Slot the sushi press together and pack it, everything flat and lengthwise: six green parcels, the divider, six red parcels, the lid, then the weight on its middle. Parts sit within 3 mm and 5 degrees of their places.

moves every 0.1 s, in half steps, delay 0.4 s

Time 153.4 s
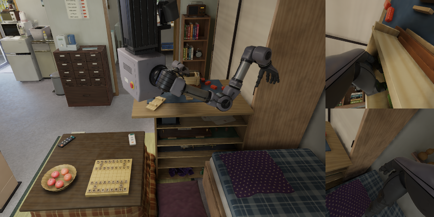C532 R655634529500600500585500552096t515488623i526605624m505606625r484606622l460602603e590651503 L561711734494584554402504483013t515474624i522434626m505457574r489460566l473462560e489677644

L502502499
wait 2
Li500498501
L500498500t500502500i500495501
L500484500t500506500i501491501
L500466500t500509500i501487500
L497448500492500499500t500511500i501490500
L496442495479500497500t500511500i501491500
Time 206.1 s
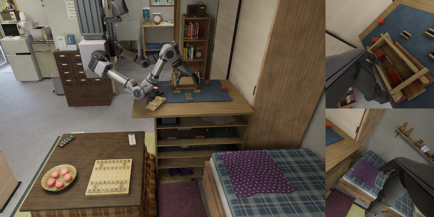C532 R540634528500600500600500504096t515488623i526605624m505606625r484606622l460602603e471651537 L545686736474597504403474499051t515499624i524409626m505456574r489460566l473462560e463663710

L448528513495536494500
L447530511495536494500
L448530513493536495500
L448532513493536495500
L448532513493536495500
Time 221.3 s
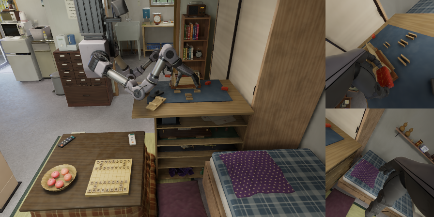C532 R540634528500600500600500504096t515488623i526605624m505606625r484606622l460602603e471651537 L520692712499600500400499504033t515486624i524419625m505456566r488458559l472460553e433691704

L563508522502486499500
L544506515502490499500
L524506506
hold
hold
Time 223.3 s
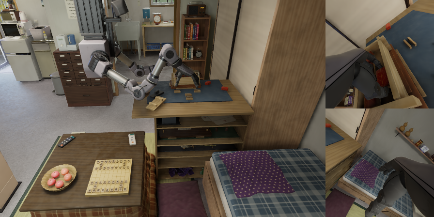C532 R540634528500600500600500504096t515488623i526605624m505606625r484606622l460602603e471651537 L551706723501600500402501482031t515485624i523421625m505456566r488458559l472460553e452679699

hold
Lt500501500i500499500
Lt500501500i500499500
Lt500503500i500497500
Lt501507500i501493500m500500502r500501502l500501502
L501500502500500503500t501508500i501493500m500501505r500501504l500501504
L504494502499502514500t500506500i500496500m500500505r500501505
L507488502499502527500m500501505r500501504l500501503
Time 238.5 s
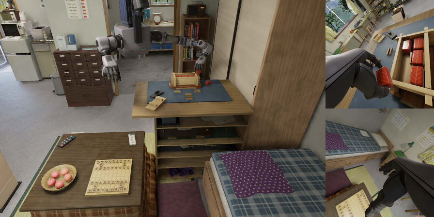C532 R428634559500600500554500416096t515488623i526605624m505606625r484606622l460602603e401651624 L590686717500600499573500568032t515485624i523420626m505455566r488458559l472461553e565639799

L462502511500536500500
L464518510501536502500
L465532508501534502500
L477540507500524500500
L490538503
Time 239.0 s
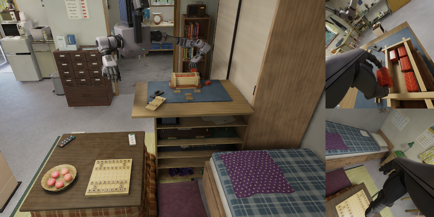C532 R428634559500600500554500416096t515488623i526605624m505606625r484606622l460602603e401651624 L580684720500600499591500541032t515485624i523420626m505455566r488458559l472461553e565642797

L497524500500504500500
hold
hold
hold
L498512501502498499500
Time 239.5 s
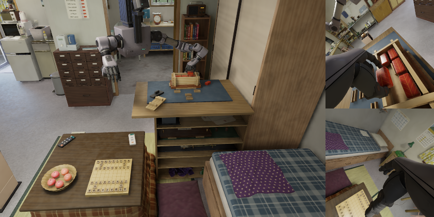C532 R428634559500600500554500416096t515488623i526605624m505606625r484606622l460602603e401651624 L573693722500600499598500518032t515485624i523420626m505455566r488458559l472461553e563652794

L498528501
L497544500501498502500
L500552500
L500548500
L500536500
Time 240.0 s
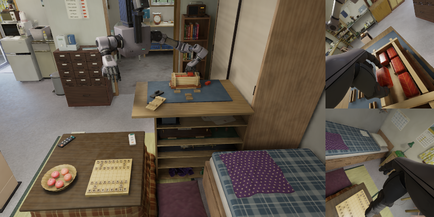C532 R428634559500600500554500416096t515488623i526605624m505606625r484606622l460602603e401651624 L573695722501600500598499518032t515485624i523420626m505455566r488458559l472461553e562654793

L500518500
hold
hold
hold
hold
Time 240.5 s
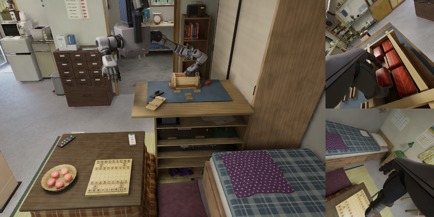C532 R428634559500600500554500416096t515488623i526605624m505606625r484606622l460602603e401651624 L573706722500600500598500518032t515485624i523420626m505455566r488458559l472461553e557663791

L500502500t500496500i500503500
Lt500499500i500501500
Lt500501500i500499500
hold
Lt500501500i500499500
Lt500501500i500499500
Lt500503500i500497500
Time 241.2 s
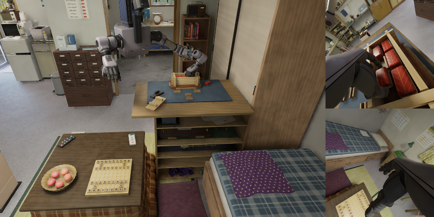C532 R428634559500600500554500416096t515488623i526605624m505606625r484606622l460602603e401651624 L573707722500600500598500518034t514486624i524419626m505455566r488458559l472461553e557664791

L500498500500500497500t501507500i501494500m500501502r500501502l500501502
L499494498501502486500t501508500i501494500m500501505r500501505l500501504
L496488498501504473500i500496500m500500506r500501505l500501504
L492486499501502467500i500499500m500500505r500501505l500501504
L492488499501500470500m500500503
L494494500500500482500
Lm500500501l500500501
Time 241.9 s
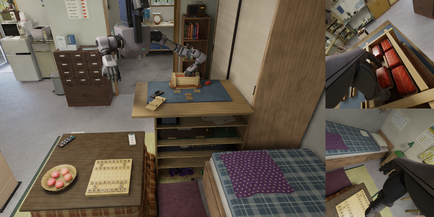C532 R428634559500600500554500416096t515488623i526605624m505606625r484606622l460602603e401651624 L573706722507600501598493517044t515494624i524412626m505457569r489459562l473462556e557663792

L500500500
hold
hold
hold
L497500500499500496500t500497500i500503500
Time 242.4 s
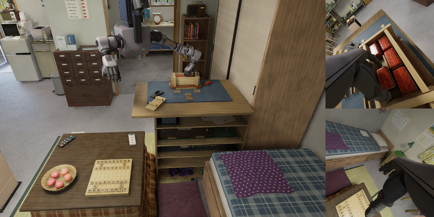C532 R428634559500600500554500416096t515488623i526605624m505606625r484606622l460602603e401651624 L573704722525597501595475517046t515496624i524412626m505456574r489460566l473462559e557660796

L497500500499500490500t500493500i499506500
L500500500t500490500i499509500
L503502500500500497500t500499500i500501500
L506502500t500496500i500505500m500500499r500500499l500500499
Lt500496500i499505499m500500497r500500497l500500497
L504502499
L506502500t500495500i499505500m500500497r500500497l500500497
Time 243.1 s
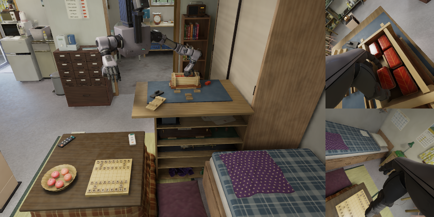C532 R428634559500600500554500416096t515488623i526605624m505606625r484606622l460602603e401651624 L572704722529596501594471517038t515490624i524417626m505456574r489460566l473462559e556661797

L506502500t500495500i500505500m500500497r500500497l500500498
L507500499t500499500i500500501m500500503r500500504l500500503
L507500499t500501500i500499500
L507500499r500500504
L508500501m500500502
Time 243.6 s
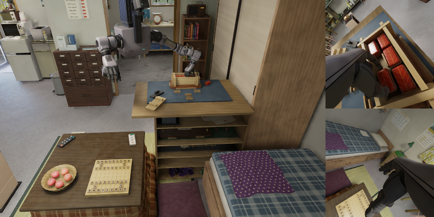C532 R428634559500600500554500416096t515488623i526605624m505606625r484606622l460602603e401651624 L574704722529596501594471517030t515485624i523423625m505456571r489460563l473462557e556661796

L506500500
L503500500
hold
hold
hold
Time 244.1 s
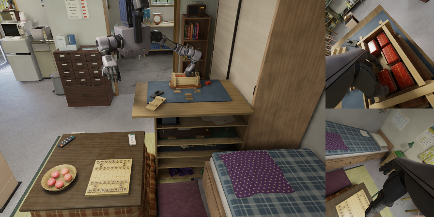C532 R428634559500600500554500416096t515488623i526605624m505606625r484606622l460602603e401651624 L576704722529596501594471517028t515483624i523424626m505456574r489460566l473462559e556662796

L490488501t500504500i500497500
L483472499t500507500i501493500
L493448501501498502500t500510500i501490500
L507430502500492503500t500511500i501489500
L539444506499482508500t500509500i501492500
L566472510498472513500
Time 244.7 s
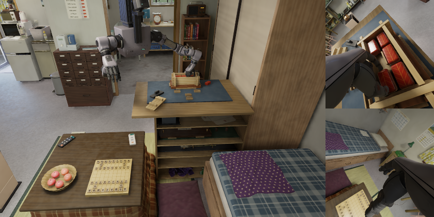C532 R428634559500600500554500416096t515488623i526605624m505606625r484606622l460602603e401651624 L576704722529596501594471517028t515484624i523424626m505457574r489460566l473462559e557661796

L577494511496466514500i500498500
L578506512498466513500
L576516512498468513500
L578520512496468511500
L581522512493466511500
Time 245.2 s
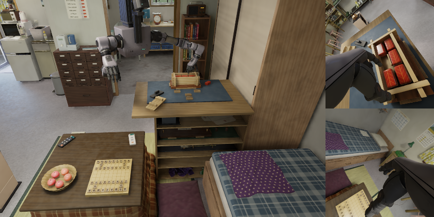C532 R428634559500600500554500416096t515488623i526605624m505606625r484606622l460602603e401651624 L579691722525597503593475525049t515497624i524410626m505457574r489460566l473462559e564644799

L578528512493466511500
L576538512495468510500
L573550512494470508500
L564566511492472506500
L550574510495478504500
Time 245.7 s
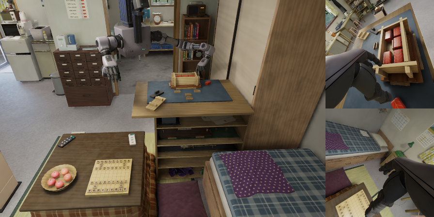C532 R428634559500600500554500416096t515488623i526605624m505606625r484606622l460602603e401651624 L602694726510599505581489557051t515499624i525409626m505457574r489460566l473462559e564649793

L531566505498486501500
L511544501
L503524500
hold
hold
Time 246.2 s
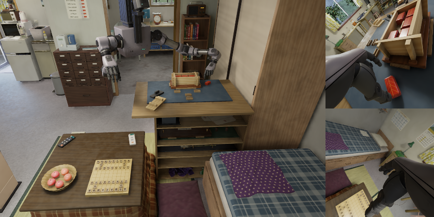C532 R428634560500600500554500416096t515488623i526605624m505606625r484606622l460602603e401651624 L620709729500600500563500578051t515499624i525409626m505457574r489460566l473462559e565657778

hold
L500518500t500498500i500502500
L502536499t500495500i499505500
L499536498498500501500
L500522500t500495500i500505500
